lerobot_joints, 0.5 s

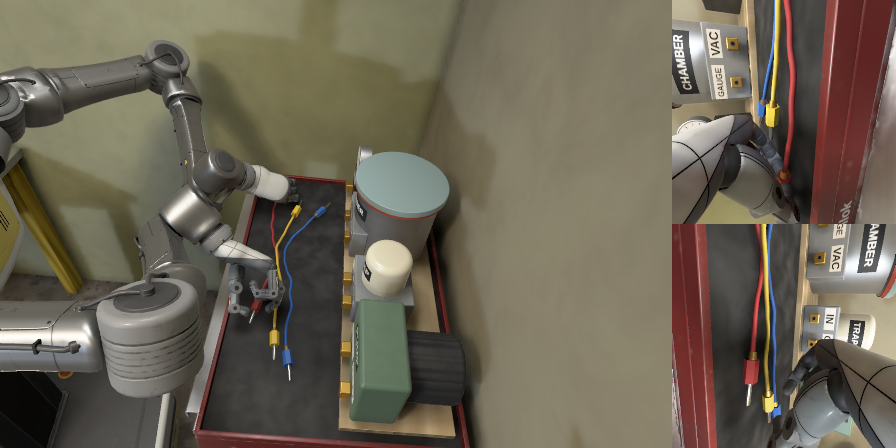R joints 94 31 -100 120 53 -111 78, 581 -92 47, 8 -78 -63, 98 19 -11, 15, tips 16 28 122, 18 73 124, 7 47 80, -11 44 71. L joints 66 62 -89 123 15 -88 47, 645 305 6, 27 73 -63, -91 40 7, 2, tips 18 -38 121, 19 -65 121, 7 -47 78, -11 -44 70. Torso joints 734. Base. Camera 602 -544 759, 16 68 -71, 99 -13 10
{"right_j1.pos": 93.6, "right_j2.pos": 31.0, "right_j3.pos": -99.9, "right_j4.pos": 120.3, "right_j5.pos": 53.4, "right_j6.pos": -111.4, "right_j7.pos": 77.9, "right_grip.pos": 15, "right_thumb_x.pos": 16.1, "right_thumb_y.pos": 28.5, "right_thumb_z.pos": 121.9, "right_index_x.pos": 17.9, "right_index_y.pos": 73.1, "right_index_z.pos": 123.6, "right_middle_x.pos": 6.8, "right_middle_y.pos": 46.9, "right_middle_z.pos": 79.9, "right_ring_x.pos": -10.5, "right_ring_y.pos": 43.6, "right_ring_z.pos": 71.5, "left_j1.pos": 66.3, "left_j2.pos": 62.5, "left_j3.pos": -89.4, "left_j4.pos": 122.9, "left_j5.pos": 15.4, "left_j6.pos": -87.8, "left_j7.pos": 46.5, "left_grip.pos": 2, "left_thumb_x.pos": 17.6, "left_thumb_y.pos": -37.7, "left_thumb_z.pos": 121.5, "left_index_x.pos": 18.8, "left_index_y.pos": -64.7, "left_index_z.pos": 121.2, "left_middle_x.pos": 7.1, "left_middle_y.pos": -46.9, "left_middle_z.pos": 78.2, "left_ring_x.pos": -10.9, "left_ring_y.pos": -43.6, "left_ring_z.pos": 69.7, "t1.pos": 734.3, "forward.pos": 0.0, "left.pos": 0.0, "turn_left.pos": 0.0}

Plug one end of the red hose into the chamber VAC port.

{"right_j1.pos": 93.7, "right_j2.pos": 31.0, "right_j3.pos": -99.9, "right_j4.pos": 120.3, "right_j5.pos": 53.4, "right_j6.pos": -111.4, "right_j7.pos": 77.8, "right_grip.pos": 15, "right_thumb_x.pos": 16.2, "right_thumb_y.pos": 28.4, "right_thumb_z.pos": 121.8, "right_index_x.pos": 17.8, "right_index_y.pos": 73.2, "right_index_z.pos": 123.7, "right_middle_x.pos": 6.8, "right_middle_y.pos": 46.9, "right_middle_z.pos": 80.0, "right_ring_x.pos": -10.5, "right_ring_y.pos": 43.6, "right_ring_z.pos": 71.6, "left_j1.pos": 66.1, "left_j2.pos": 62.4, "left_j3.pos": -89.6, "left_j4.pos": 122.8, "left_j5.pos": 15.6, "left_j6.pos": -87.6, "left_j7.pos": 46.4, "left_grip.pos": 0, "left_thumb_x.pos": 20.3, "left_thumb_y.pos": -63.0, "left_thumb_z.pos": 109.2, "left_index_x.pos": 23.8, "left_index_y.pos": -41.7, "left_index_z.pos": 109.2, "left_middle_x.pos": 7.2, "left_middle_y.pos": -47.0, "left_middle_z.pos": 72.0, "left_ring_x.pos": -10.9, "left_ring_y.pos": -44.5, "left_ring_z.pos": 63.7, "t1.pos": 733.8, "forward.pos": -0.1, "left.pos": -0.1, "turn_left.pos": 0.0}
